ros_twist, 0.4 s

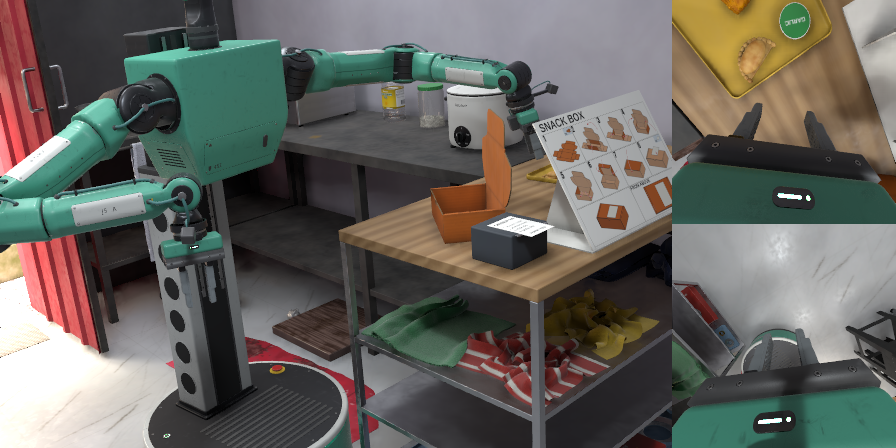R 383 -361 43, 10 -7 -99, -46 -89 2, 34. L 552 659 104, 20 16 -97, 66 -75 1, 63. Base. Camera 1541 -1185 629, -65 69 -32, 74 66 -10

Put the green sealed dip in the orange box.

right_twist: {linear: {x: 0.000, y: 0.000, z: 0.000}, angular: {x: 0.00, y: 0.00, z: 0.00}}
right_gripper: {position: 0.034}
left_twist: {linear: {x: 0.163, y: 0.152, z: -0.029}, angular: {x: 0.00, y: -0.01, z: -0.03}}
left_gripper: {position: 0.063}
cmd_vel: {linear: {x: 0.000, y: 0.000}, angular: {z: 0.000}}
